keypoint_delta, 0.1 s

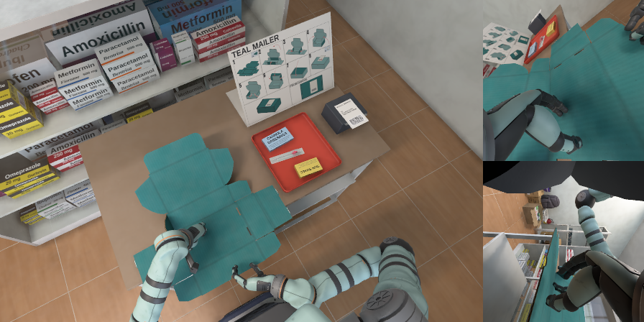R 9 965 84, -41 63 65, -91 -31 -27, 40, tips 12 13 105, 18 66 106, 4 66 105. L -148 979 172, -14 98 -13, -52 -18 -83, 47, tips 12 -9 104, 18 -67 106, 4 -71 106. Base. Camera 1719, 0 91 42, 100 0 0

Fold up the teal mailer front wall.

R512504492488501497480490488t500495500i500504500m500505500 L500513501491494490499501502t500500500i501486499m500499500 B500500500
